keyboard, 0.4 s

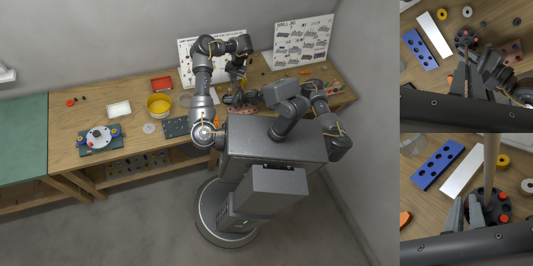R 221 1205 902, -67 64 37, 48 0 88, 10. L 240 1047 926, 0 100 0, 92 0 -39, 7. Base. Camera 1244, 4 88 48, 100 -4 0

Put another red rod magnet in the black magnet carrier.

R> z15 L> x6
